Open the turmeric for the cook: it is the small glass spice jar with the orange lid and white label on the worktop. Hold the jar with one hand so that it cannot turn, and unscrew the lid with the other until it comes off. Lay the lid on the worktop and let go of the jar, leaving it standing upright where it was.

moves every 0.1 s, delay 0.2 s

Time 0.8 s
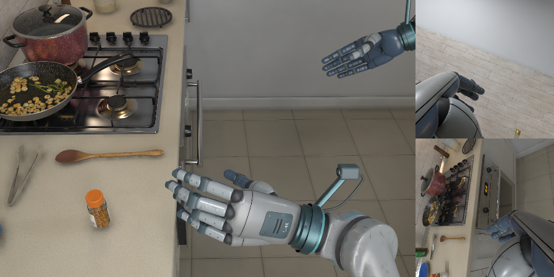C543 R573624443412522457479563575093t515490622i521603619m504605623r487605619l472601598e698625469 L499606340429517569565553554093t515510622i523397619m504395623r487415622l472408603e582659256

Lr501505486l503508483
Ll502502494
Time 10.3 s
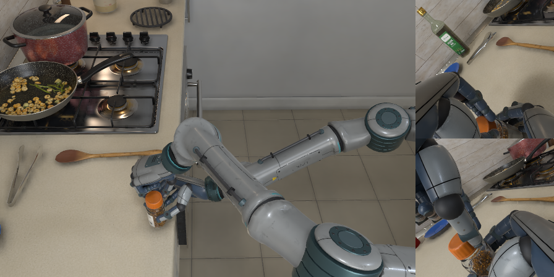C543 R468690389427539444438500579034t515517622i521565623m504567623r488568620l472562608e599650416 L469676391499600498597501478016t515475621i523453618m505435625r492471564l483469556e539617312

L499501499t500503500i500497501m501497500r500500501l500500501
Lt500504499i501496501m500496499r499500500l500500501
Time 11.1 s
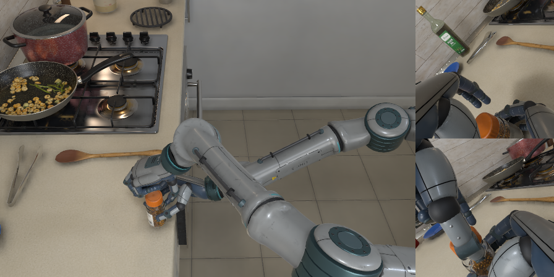C543 R468690390427539444439500579034t516518622i521566623m504567623r488568620l472562608e599650416 L469677391499600498598501478064t515493622i524416623m506413623r492471571l482470563e539617312

Lr500499503
Lm500501500r500499503l500499502
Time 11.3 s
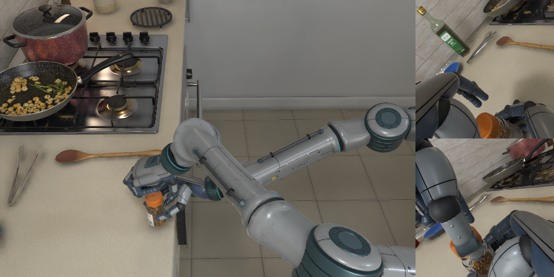C543 R468690390427539444439500579034t516518622i521566623m504567623r488568620l472562608e599650416 L469676391499600498598501478063t515490622i524412623m506414623r492470575l482469567e539617312

L500501499500502500500l500499502
L499503497500505499500
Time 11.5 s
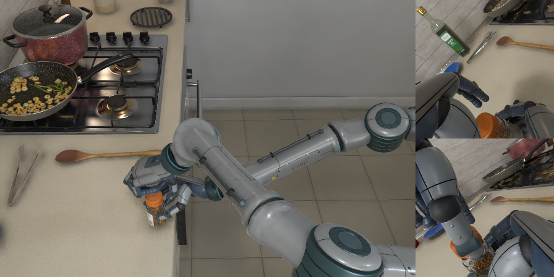C543 R468690390427539444439500579034t516518622i521566623m504568623r488568620l472562608e599650416 L469676391499600498598501478061t515490622i524414623m506414623r491469577l482468569e539617312

L499503496500510499500
L500501496500513500500
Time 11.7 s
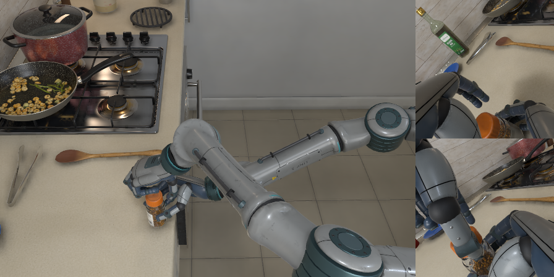C543 R468690390427539444439500579034t516518622i521566623m503568623r488568620l472562608e599650416 L469677390499600498597501477060t515490622i524415623m506415623r491469578l482468569e539617312

L501500496501515500500
L500500496501516499500
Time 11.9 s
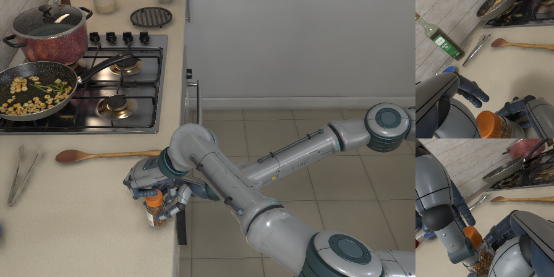C543 R468690390427539444439500579034t516518622i521566623m503568623r488568620l472562608e599650416 L469677390499600498595500468060t515490622i524415623m506415623r491469578l482467570e539618310

L500500496501516499500
L500499497501515500500
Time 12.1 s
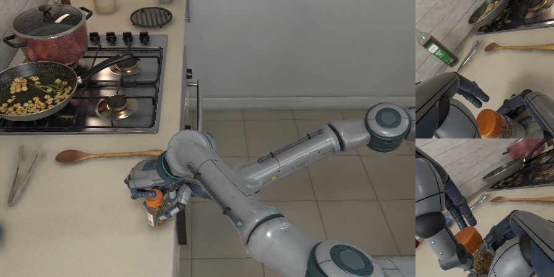C543 R468690390427539444439500579034t516518622i521566623m503568623r488568620l472562608e599650416 L469677389499600499590500457060t515490622i524415623m506415623r491469578l482467570e539619307

L500499497500512500500
L500500498500509499500
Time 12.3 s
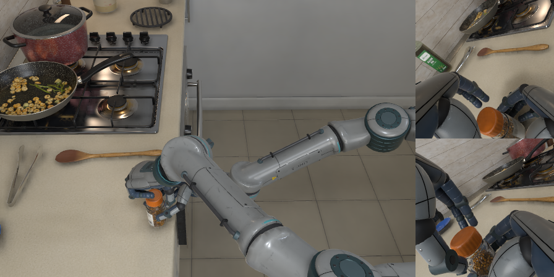C543 R468690390427539444439500579034t516518622i521566623m503568623r488568620l472562608e599650416 L469677388500600500584500446060t515490622i524415623m506415623r491469578l482467570e539621305

L500501499501505499500
L500500500501502500500
